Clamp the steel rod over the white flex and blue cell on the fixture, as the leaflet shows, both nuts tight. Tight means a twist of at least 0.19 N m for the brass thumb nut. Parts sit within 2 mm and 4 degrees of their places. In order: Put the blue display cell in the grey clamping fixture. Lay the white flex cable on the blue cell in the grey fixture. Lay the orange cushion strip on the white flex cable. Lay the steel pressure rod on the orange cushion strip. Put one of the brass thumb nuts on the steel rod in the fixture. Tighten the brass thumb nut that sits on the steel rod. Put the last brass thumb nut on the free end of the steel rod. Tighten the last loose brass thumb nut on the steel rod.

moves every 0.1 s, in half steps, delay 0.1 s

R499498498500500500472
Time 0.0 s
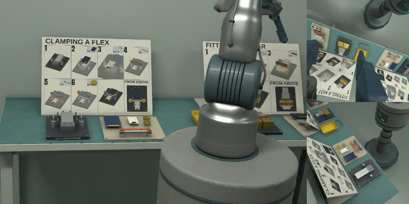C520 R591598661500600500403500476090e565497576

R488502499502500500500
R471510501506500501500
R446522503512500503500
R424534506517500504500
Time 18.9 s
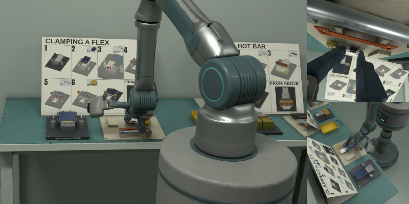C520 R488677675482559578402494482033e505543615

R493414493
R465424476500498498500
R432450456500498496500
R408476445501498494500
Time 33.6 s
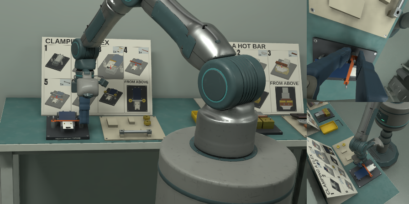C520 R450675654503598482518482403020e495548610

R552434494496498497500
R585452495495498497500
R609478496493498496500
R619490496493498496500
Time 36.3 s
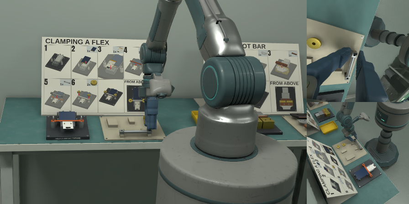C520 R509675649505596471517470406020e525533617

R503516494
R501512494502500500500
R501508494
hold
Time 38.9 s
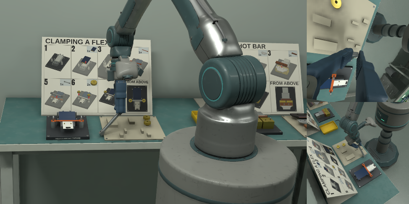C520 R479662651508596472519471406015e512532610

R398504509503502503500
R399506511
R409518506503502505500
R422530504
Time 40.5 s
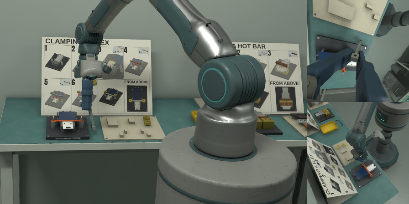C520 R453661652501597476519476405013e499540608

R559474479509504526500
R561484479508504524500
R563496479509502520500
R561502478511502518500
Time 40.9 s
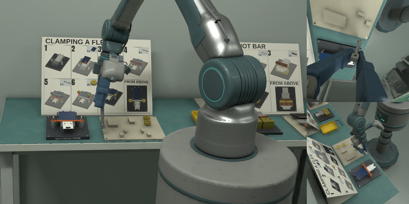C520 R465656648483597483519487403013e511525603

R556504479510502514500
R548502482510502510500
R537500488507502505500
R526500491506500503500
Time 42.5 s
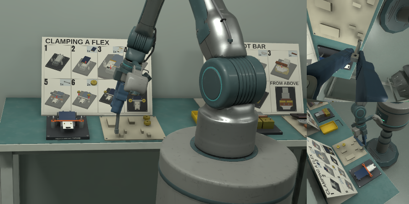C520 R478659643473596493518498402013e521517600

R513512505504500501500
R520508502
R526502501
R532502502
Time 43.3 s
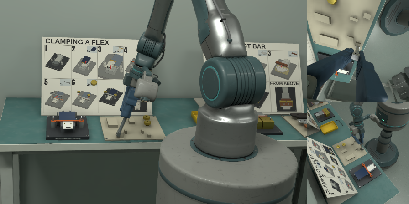C520 R486662645473596495518500402013e524518604

R534516502
R532518502
R530520502
R528522503
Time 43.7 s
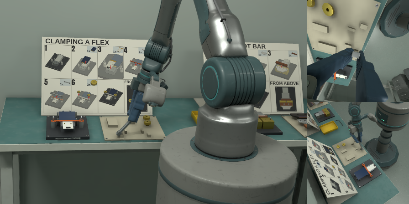C520 R493667646473596495518500402013e527520606

R524522503
R520522502
R516520499
R513516498
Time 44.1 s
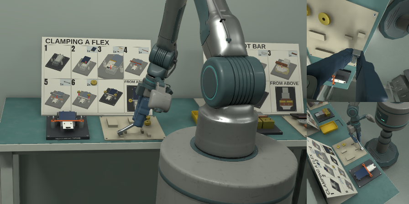C520 R497671647473596495518500402013e529523610

R508512500
R504506499
hold
R502498498
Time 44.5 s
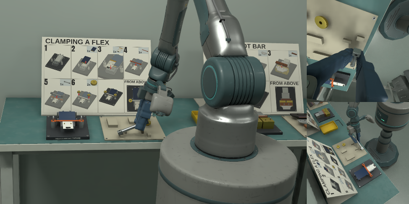C520 R498674647473596495518500402012e529525612

hold
hold
R504506499501500494500
R508512500503500486500
R510516500504500480500
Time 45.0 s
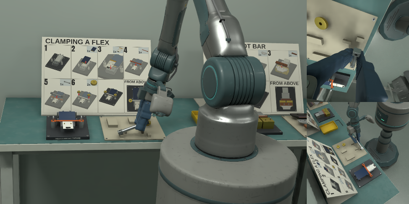C520 R499675647475597496518500402012e529525612

R511518498505500476500
R511518498503500476500
R510516500504500478500
R508512500503500482500
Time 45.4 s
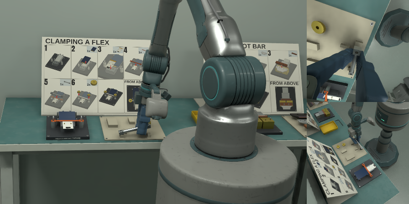C520 R500678647488599498518500402012e523527612

R504512499503500484500
R504508499502500488500
R502506498502500492500
R502502500
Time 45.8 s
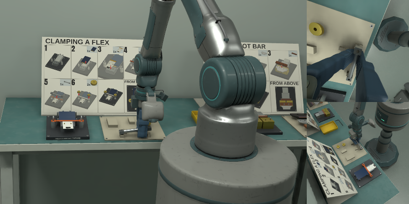C520 R501681648499600500519500402009e519529612

hold
R502498498502502500497
hold
hold
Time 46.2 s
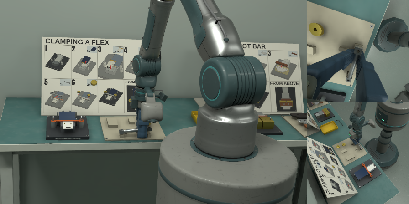C520 R501681648500600500518500402008e518529612

hold
hold
hold
R502500498500498500506
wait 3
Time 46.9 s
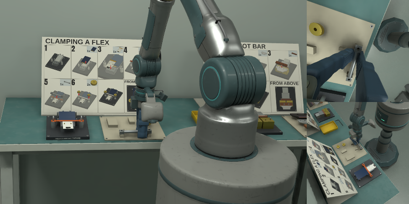C520 R501681648500600501519500402014e518529612

R500498498498500500500
R497496495494500499500
R491492492486500497500
R485490491478500496500
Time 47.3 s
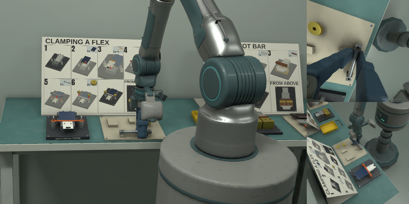C520 R501681647501600498519498402014e518530612

R482492490473500495500
R482496490466500495500
R485498493466500495500
R491498494472500497500
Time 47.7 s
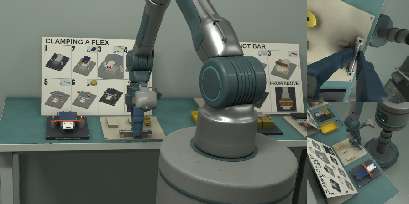C520 R497680646505597477518477404014e516534615

R495498495482500497500
hold
hold
R502496498
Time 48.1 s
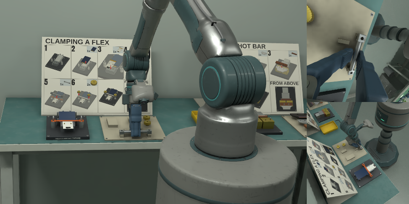C520 R496680645507594467517466408014e515540618

hold
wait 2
R502498498500500500485
hold
hold
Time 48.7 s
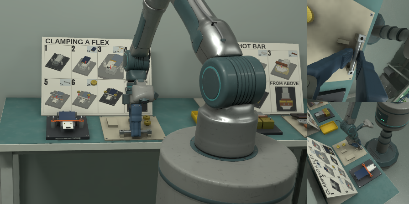C520 R496680645507594467517466408014e515540618

hold
hold
hold
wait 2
R500480498
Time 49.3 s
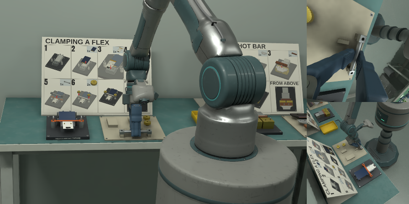C520 R496680645507594467517466408011e515540618

R500460498
R502434498
R496420497
R467428502496500499500
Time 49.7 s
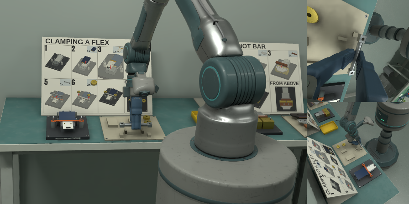C520 R496674645507594467518467407011e517535615

R430450505493500496500
R404476510491500496500
R394490510493500496500
R394496510494500499500
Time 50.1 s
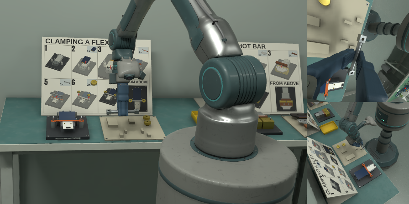C520 R482663647509592463516462409011e512534612

R395496508496500501500
R396494510496500501500
R396496510
R396498510498502502500
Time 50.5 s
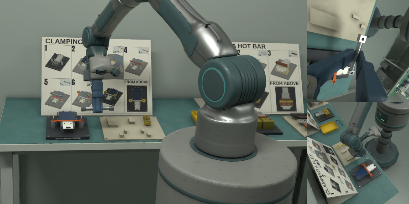C520 R460662649510591459516458411011e501545613

R398502510
R411512509499502504500
R429520507
R462528505501500504500
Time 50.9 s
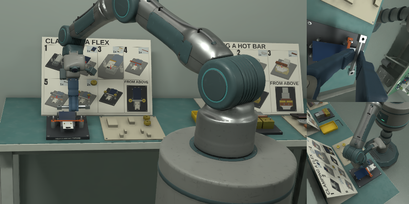C520 R440664651510590458516457411011e491560613

R487526502
R502516498
R504504499
hold
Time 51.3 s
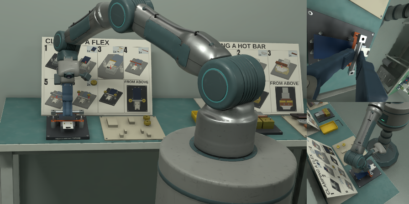C520 R436669652509591459516458411011e488568614

hold
R503498496
R503500496
R503504496
R505506497
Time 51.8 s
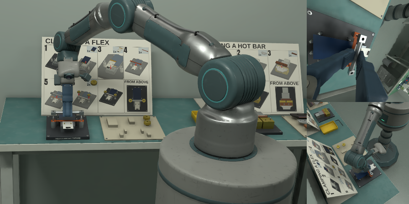C520 R436669652508591459516458411011e488568614

R504506499
R502506498
R502506498
R502506498500500500500
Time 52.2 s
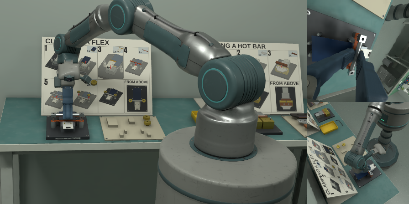C520 R437671651509591459516458411011e488569614

R502506498
R502508498
R502508498
R502496498
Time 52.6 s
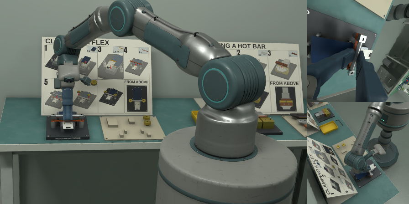C520 R437672651509591459516458411011e488571614

hold
hold
hold
hold
hold
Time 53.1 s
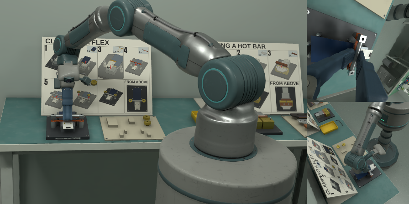C520 R437672651509591459516458411011e488571614

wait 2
R505496497
R505498497
R503500496
R502502498
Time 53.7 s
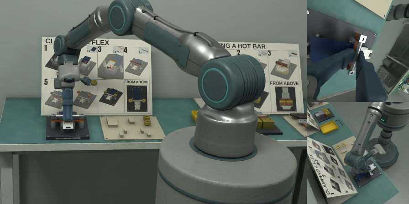C520 R437673651509591459516458411011e488570614

R502502498
R502502498
hold
hold
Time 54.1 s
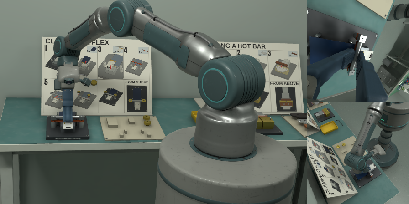C520 R437674651509591459516458411011e488571614

R502500498500500500514
R502500498500500500503
R504498499
R504498501
R502492502
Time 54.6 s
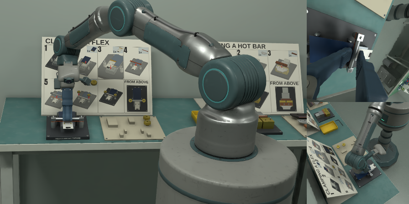C520 R437673651509591459516458411014e488571614

R502480500
R502472500
R504476501
hold
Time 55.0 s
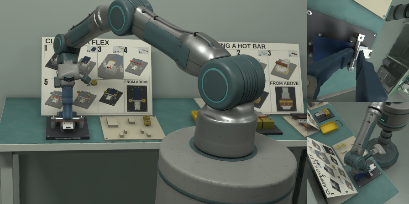C520 R436671652509591459516458411014e488570614

hold
hold
R503480496500500500518
R509462498
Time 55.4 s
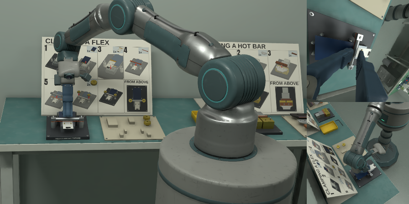C520 R437670652509591459516458411014e488569614

R531452506503510496500
R562458514507522493500
R587470523512532492500
R602486527515536492500
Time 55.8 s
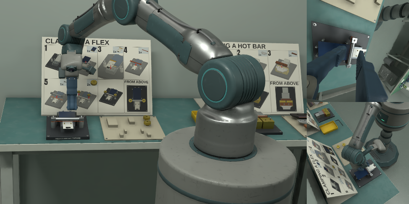C520 R442662654508591460509459409032e492560614

R606498528516536493500
R606500529516536494500
R607500530518538495500
R607500529520538495500
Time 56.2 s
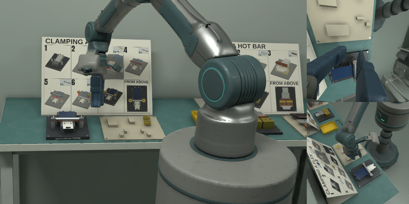C520 R460661659504595468487468406032e504544614

R607502530520538496500
R607502531520538496500
R605508531520538497500
R601514529521536497500
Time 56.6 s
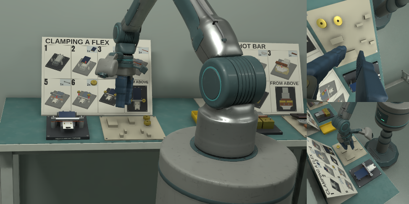C520 R484662666499598481458483411032e516534615

R586528524518530499500
R567536519514524500500
R540540511509514499500
R518532504
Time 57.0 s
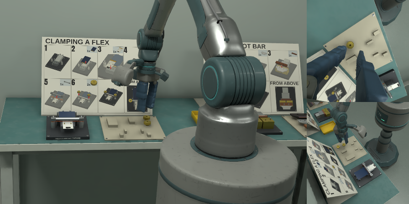C520 R501668672496600494439493421032e525531616

R504518499
hold
hold
hold
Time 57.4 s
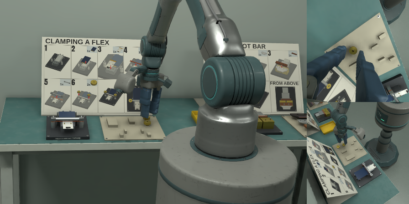C520 R503672672497600496437495423032e526533618

hold
R500498497
hold
R500496497
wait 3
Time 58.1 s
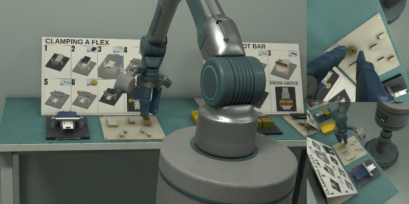C520 R503672672497600496437495422032e526533618

R500512500
R500526500500502500500
R502532499
R502526499
R502522499
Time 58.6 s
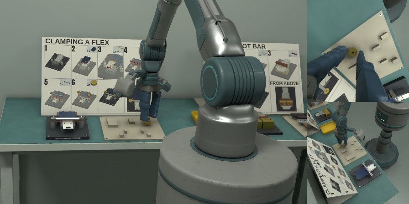C520 R503677672497600496436495423032e525536620

R500518500
R499512498
R500506497
hold
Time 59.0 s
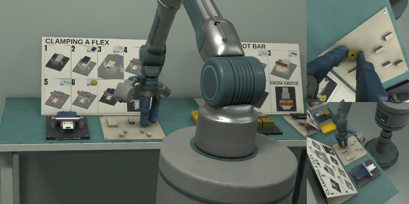C520 R503681673497600496436495423032e524539621

hold
R502498499
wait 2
R502498499501500502482
hold
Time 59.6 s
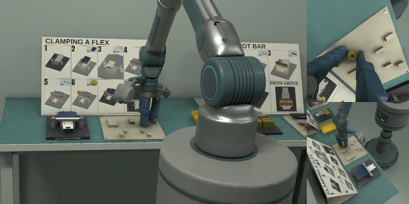C520 R503681672497600496436495423032e524539622

hold
hold
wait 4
R500478497
R500454497
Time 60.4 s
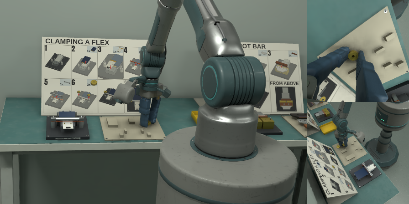C520 R503682672496600496436495423024e524539622

R499424496500498500500
R492410494499488498500
R463422489499456498500
R431448482499420498500
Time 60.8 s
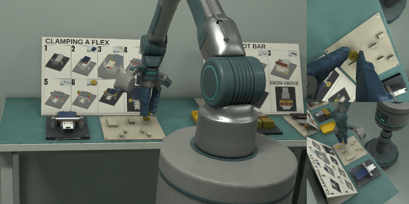C520 R503669672497600496439495421024e526531616

R410476477500400500500
R405490475500394500500
R406498473500394500500
R405498474500396502500
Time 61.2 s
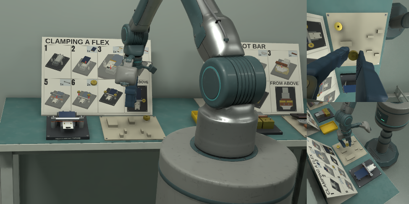C520 R486662668500600495497495400024e517529611

R407498476500396502500
R409498475499396502500
R407498477501396503500
R406498476501398501500
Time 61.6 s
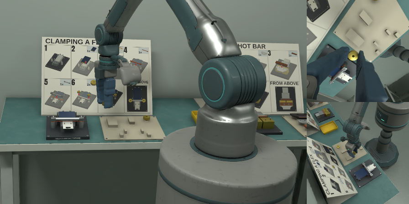C520 R467662664503600495566494425024e506533608

R408498476501398502500
R408498476501398502500
R407498476501398502500
R409500476502400500500
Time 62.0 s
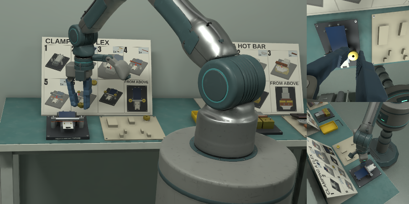C520 R448663659505600498599495488024e495539604

R417506479502410500500
R432512483502426500500
R453516489501450503500
R473516491501470503500
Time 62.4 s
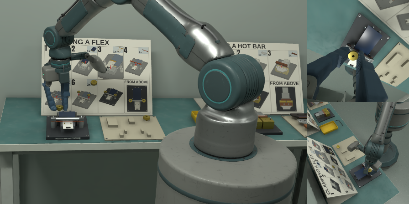C520 R432664655506600502589494544024e486546600

R491510496501486503500
R498502499
R503496500502500501500
hold
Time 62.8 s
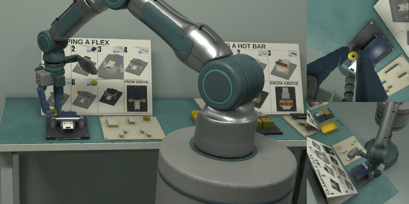C520 R426667654505600503579494561024e484549600

hold
R502502497
R504504498
R504506498
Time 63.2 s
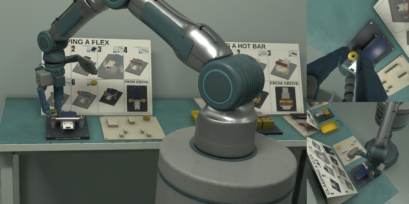C520 R426667654505600504579494561024e484549600

R503504500
R502504497
R502504497
hold
